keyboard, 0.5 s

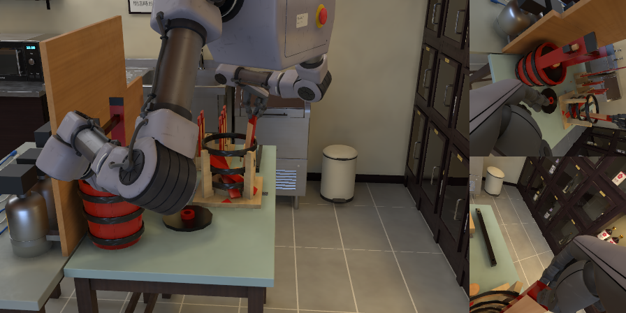R 65 520 1729, -9 99 -5, 87 10 48, 3, tips 15 38 124, 21 56 126, 5 55 126, -12 43 55, -28 40 51. L -247 432 1084, 76 8 65, 52 -67 -52, 96, tips 15 12 123, 26 -105 124, 5 -106 125, -16 -106 122, -40 -102 103. Base. Camera 795, 0 37 93, 100 0 0

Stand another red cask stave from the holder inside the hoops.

R> a2 f22 s1 i1 l1 x3
